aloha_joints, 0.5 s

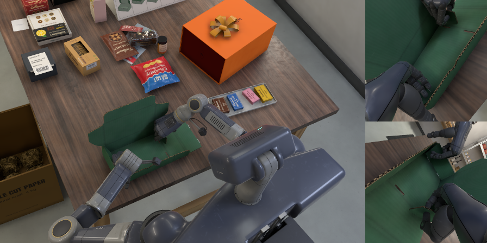R joints 40 38 -56 76 66 -74 -84, 534 -127 31, 30 4 -95, 0 100 5, 0, tips 16 37 105, 19 51 107, 7 46 61, -10 43 56, -22 42 51. L joints 38 64 -99 99 41 -66 40, 466 80 48, -10 14 -99, -88 45 15, 53, tips 8 16 121, 19 -58 126, 3 -45 126, -10 -41 63, -22 -39 57. Torso joints 691. Base. Camera -178 476 1496, 41 -41 -82, -60 -80 10
[0.671, 1.112, -1.729, 1.731, 0.724, -1.158, 0.699, 0.55, 0.008, 0.016, 0.121, 0.019, -0.058, 0.126, 0.003, -0.045, 0.126, -0.010, -0.041, 0.063, -0.022, -0.039, 0.057, 0.690, 0.662, -0.977, 1.324, 1.159, -1.283, -1.461, 0.00, 0.016, 0.037, 0.105, 0.019, 0.051, 0.107, 0.007, 0.046, 0.061, -0.010, 0.043, 0.056, -0.022, 0.042, 0.051, 0.691, 0.000, 0.000, 0.000]

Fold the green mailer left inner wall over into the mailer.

[0.760, 1.209, -1.762, 1.548, 1.394, -0.831, -0.405, 0.56, 0.008, 0.016, 0.121, 0.019, -0.058, 0.126, 0.002, -0.047, 0.127, -0.010, -0.041, 0.062, -0.021, -0.039, 0.057, 0.680, 0.655, -0.980, 1.284, 1.160, -1.269, -1.485, 0.00, 0.021, 0.059, 0.091, 0.024, 0.030, 0.090, 0.007, 0.045, 0.063, -0.010, 0.043, 0.056, -0.022, 0.042, 0.051, 0.690, 0.000, 0.000, 0.000]
